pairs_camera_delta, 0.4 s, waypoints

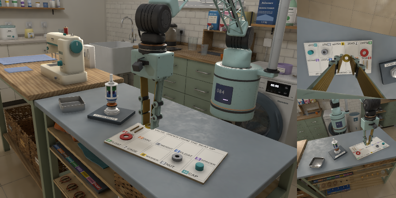R 6 72 892, -3 94 35, -70 -27 66, 32. Camera 477, 3 -94 -33

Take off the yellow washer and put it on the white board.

position x=+25 y=+73 z=-20 rotation rx=-0.6 ry=-0.3 rz=-0.2 grip=-9
